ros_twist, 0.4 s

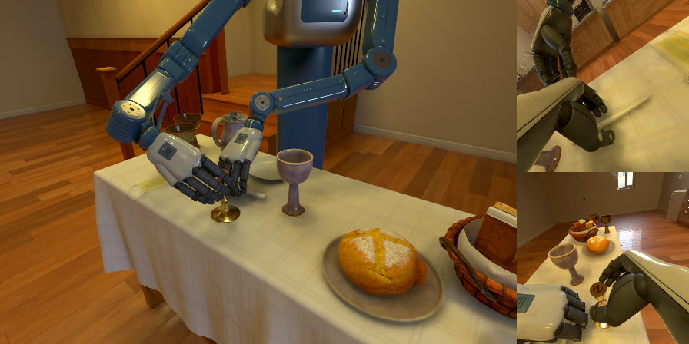R 685 -422 125, -34 58 -74, 86 50 -1, 62, tips 21 25 177, 30 108 178, 6 108 178, -17 109 173, -39 112 155. L 556 -382 23, 4 -2 -100, -79 61 -4, 46, tips 21 -33 177, 30 -100 178, 6 -100 178, -18 -101 173, -39 -104 155. Camera 1370 -365 492, -89 7 -46, 9 100 -3

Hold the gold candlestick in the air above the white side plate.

right_twist: {linear: {x: 0.000, y: 0.000, z: 0.000}, angular: {x: 0.00, y: 0.00, z: 0.00}}
right_gripper: {position: 0.054}
right_thumb: {thumb_x: 0.000, thumb_y: 0.016, thumb_z: 0.000}
right_index: {index_x: 0.000, index_y: -0.013, index_z: 0.000}
right_middle: {middle_x: 0.000, middle_y: -0.012, middle_z: 0.000}
right_ring: {ring_x: 0.000, ring_y: -0.013, ring_z: 0.000}
right_little: {little_x: 0.000, little_y: -0.013, little_z: 0.000}
left_twist: {linear: {x: 0.001, y: 0.000, z: -0.010}, angular: {x: 0.00, y: 0.00, z: 0.00}}
left_gripper: {position: 0.039}
left_thumb: {thumb_x: -0.001, thumb_y: -0.016, thumb_z: 0.000}
left_index: {index_x: 0.000, index_y: 0.013, index_z: 0.000}
left_middle: {middle_x: 0.001, middle_y: 0.010, middle_z: 0.000}
left_ring: {ring_x: 0.000, ring_y: 0.013, ring_z: 0.000}
left_little: {little_x: 0.000, little_y: 0.012, little_z: 0.000}
